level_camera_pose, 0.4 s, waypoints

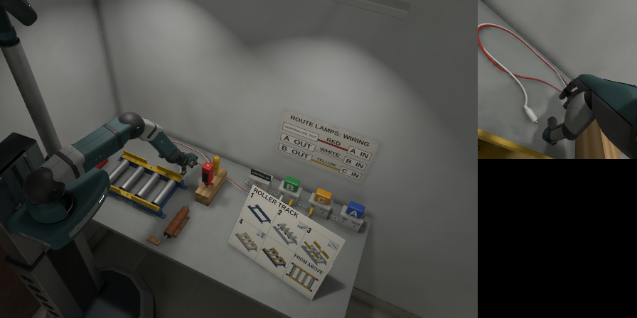R -144 1437 1233, 3 100 -2, 57 0 82, 29, tips 16 17 107, 16 78 108, 6 44 74. Base. Camera 1473, 5 73 68, 100 -7 0
R464859558503600498557500582029t500500500i500500500m500500500 B500500500

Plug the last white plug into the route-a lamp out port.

R457864561504600498553500585029t499500500i500500499
